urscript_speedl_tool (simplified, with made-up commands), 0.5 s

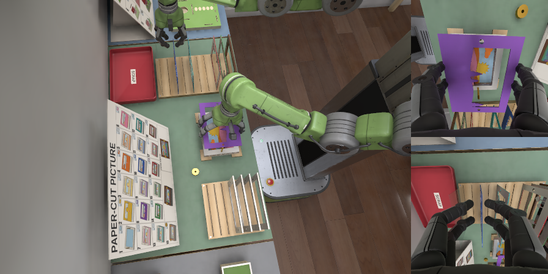R -86 778 659, 0 100 0, 99 0 14, 19, tips 18 -18 146, 18 17 147, -18 17 147, -18 -17 147. L 95 841 344, -6 100 -1, -99 -6 -13, 125, tips 18 72 147, 18 -68 147, -18 -69 147, -18 71 146. Base. Camera 941, 4 94 34, 100 -5 0

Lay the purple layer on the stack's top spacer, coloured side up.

right: speedl(in_tool([0.000, 0.000, 0.000, 0.00, 0.00, 0.00]), a=5)
right: rq_move(217)
right: set_thumb([0.000, 0.000, 0.000])
right: set_index([0.000, 0.000, 0.000])
right: set_middle([0.000, 0.000, 0.000])
right: set_ring([0.000, 0.000, 0.000])
left: speedl(in_tool([0.000, 0.000, 0.017, 0.10, 0.00, 0.00]), a=5)
left: rq_move(32)
left: set_thumb([0.000, 0.000, 0.000])
left: set_index([0.000, 0.000, 0.000])
left: set_middle([0.000, 0.000, 0.000])
left: set_ring([0.000, 0.000, 0.000])
set_base([0.000, 0.000, 0.000])
